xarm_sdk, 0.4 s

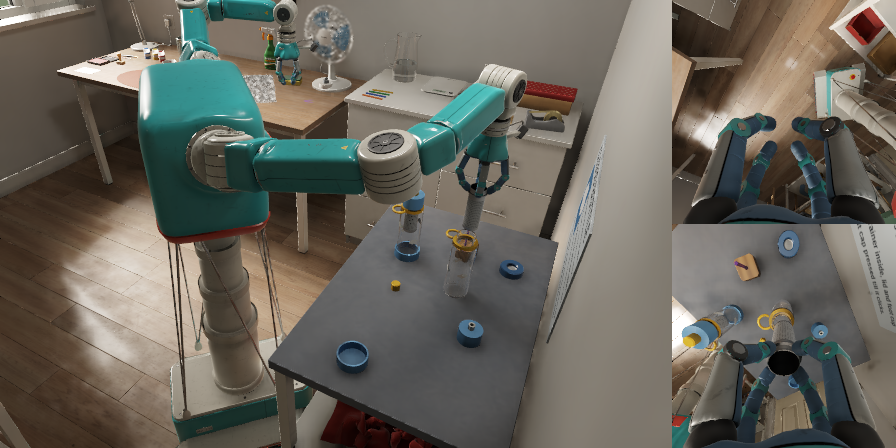R 533 -374 296, -1 0 -100, -55 -84 1, 29, tips 0 -21 123, 21 0 123, 0 22 122, -22 0 123. L 325 480 262, -1 0 -100, 57 -82 -1, 28, tips 0 21 123, 21 0 123, 0 -20 123, -20 0 123. Base. Camera -20 -1099 810, 26 77 -58, 95 -31 1
right.set_servo_cartesian([533.1, -374.5, 296.3, 179.7, 0.2, -33.1])
right.set_gripper_position(198)
right.move_thumb(0.0, -20.9, 122.6)
right.move_index(20.8, 0.0, 122.9)
right.move_middle(0.0, 21.9, 122.5)
right.move_ring(-22.1, 0.0, 122.6)
left.set_servo_cartesian([324.6, 479.8, 262.1, -179.5, 0.2, 35.0])
left.set_gripper_position(186)
left.move_thumb(0.0, 20.6, 122.9)
left.move_index(20.7, 0.0, 123.4)
left.move_middle(0.0, -20.4, 123.3)
left.move_ring(-20.5, 0.0, 123.4)
base.move(0.0, 0.0, 0.0)

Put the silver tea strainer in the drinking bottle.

right.set_servo_cartesian([528.6, -371.9, 289.9, 180.6, -2.1, -33.1])
right.set_gripper_position(97)
right.move_thumb(0.0, -14.5, 120.3)
right.move_index(9.9, 0.0, 118.6)
right.move_middle(0.0, 11.9, 118.4)
right.move_ring(-11.1, 0.0, 118.6)
left.set_servo_cartesian([324.5, 479.7, 262.1, -179.5, 0.2, 35.0])
left.set_gripper_position(187)
left.move_thumb(0.0, 20.4, 122.9)
left.move_index(21.1, 0.0, 122.6)
left.move_middle(0.0, -20.5, 122.9)
left.move_ring(-21.1, 0.0, 122.6)
base.move(0.1, 0.0, 0.0)
